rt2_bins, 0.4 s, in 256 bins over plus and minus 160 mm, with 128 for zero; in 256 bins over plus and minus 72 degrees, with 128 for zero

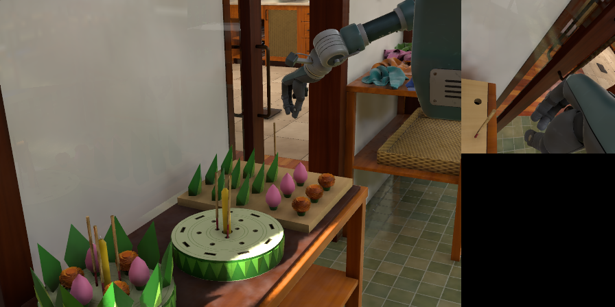R 533 -423 186, 13 0 -99, 86 -50 11, 9, tips 14 30 125, 16 58 125, 4 50 121, -9 40 66, -21 39 59. Base. Camera -67 937 601, 47 -81 -34, -87 -49 -4

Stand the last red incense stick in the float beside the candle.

0 133 136 120 128 128 128 229 128 128 128 128 128 128 128 129 129 128 128 128 128 128 128 128 128 128
